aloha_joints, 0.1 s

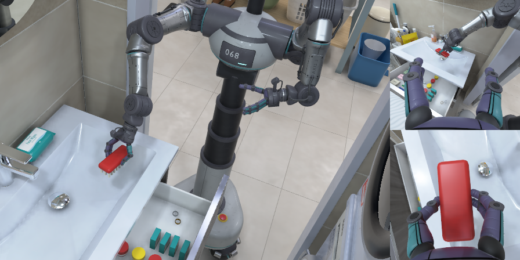R joints 102 22 36 69 83 32 -16, 508 -213 973, 53 -12 -84, -22 -98 0, 38, tips 0 -24 95, 8 26 96, -8 26 96. L joints 152 3 -13 134 -84 79 113, 308 80 1177, 37 -90 -22, -92 -39 7, 83, tips 0 50 96, 8 -49 97, -8 -49 97. Torso joints 436. Camera 1209 181 1881, -70 -17 -69, -35 93 13
[2.649, 0.049, -0.228, 2.334, -1.463, 1.374, 1.976, 1.00, 0.000, 0.050, 0.096, 0.008, -0.049, 0.097, -0.008, -0.049, 0.097, 1.780, 0.383, 0.623, 1.203, 1.445, 0.564, -0.282, 0.46, 0.000, -0.024, 0.095, 0.008, 0.026, 0.096, -0.008, 0.026, 0.096, 0.436]

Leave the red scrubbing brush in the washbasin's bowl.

[2.650, 0.049, -0.228, 2.334, -1.463, 1.374, 1.976, 1.00, 0.000, 0.050, 0.096, 0.008, -0.049, 0.097, -0.008, -0.049, 0.097, 1.650, 0.391, 0.788, 0.869, 1.738, 0.586, -0.849, 0.28, 0.000, 0.010, 0.078, 0.008, -0.005, 0.084, -0.008, -0.005, 0.084, 0.436]
